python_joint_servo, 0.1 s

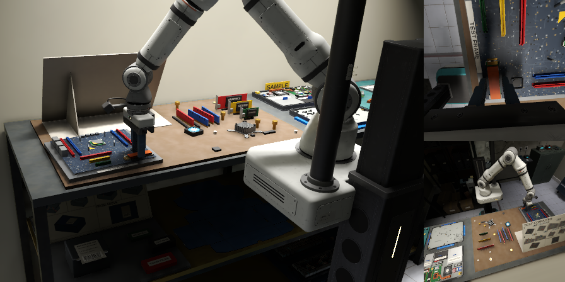R joints -52 40 105 0 35 -41, 384 420 902, 0 0 -100, 100 6 0, 29. Torso joints 554. Base. Camera -696 832 1430, 78 -48 -39, -50 -86 6
arm.servo_j([-0.914, 0.698, 1.831, 0.001, 0.612, -0.718])
arm.gripper.move(0.029)
torso.move(0.554)
base.move(0.000, 0.000, 0.000)

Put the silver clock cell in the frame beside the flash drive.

arm.servo_j([-0.909, 0.667, 1.830, 0.002, 0.644, -0.723])
